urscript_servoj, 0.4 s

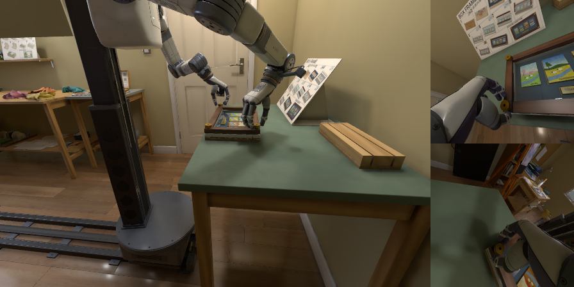R joints 67 30 -95 72 88 -103 -161, 480 -242 866, 0 1 -100, -91 -42 0, 34, tips 15 22 124, 24 71 126, 6 71 125, -10 40 66, -21 39 60. L joints 14 36 -60 125 -7 -91 79, 384 131 868, 0 -1 -100, -97 -25 0, 34, tips 15 -22 124, 24 -72 125, 6 -71 126, -10 -40 66, -21 -39 60. Torso joints 809. Base. Camera 302 -887 1078, 4 92 -40, 100 -6 -3
servoj([1.1621, 0.5322, -1.6638, 1.2511, 1.5326, -1.7904, -2.8162]) # right
rq_move(165) # right
set_thumb([0.015, 0.022, 0.124]) # right
set_index([0.024, 0.071, 0.126]) # right
set_middle([0.006, 0.071, 0.125]) # right
set_ring([-0.010, 0.040, 0.066]) # right
set_little([-0.021, 0.039, 0.060]) # right
servoj([0.2420, 0.6353, -1.0558, 2.1878, -0.1141, -1.5881, 1.3816]) # left
rq_move(164) # left
set_thumb([0.015, -0.022, 0.124]) # left
set_index([0.024, -0.072, 0.125]) # left
set_middle([0.006, -0.071, 0.126]) # left
set_ring([-0.010, -0.040, 0.066]) # left
set_little([-0.021, -0.039, 0.060]) # left
set_torso([0.809])
set_base([0.000, 0.000, 0.0000])

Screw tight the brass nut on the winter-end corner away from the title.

servoj([1.1750, 0.5219, -1.6978, 1.2792, 1.4864, -1.7933, -2.8867]) # right
rq_move(164) # right
set_middle([0.006, 0.072, 0.125]) # right
set_ring([-0.010, 0.041, 0.066]) # right
servoj([0.1990, 0.4143, -0.9813, 2.0751, -0.2593, -1.9304, 1.6372]) # left
rq_move(165) # left
set_index([0.024, -0.072, 0.126]) # left
set_middle([0.006, -0.072, 0.125]) # left
set_little([-0.022, -0.039, 0.059]) # left
set_base([0.000, 0.000, 0.0001])
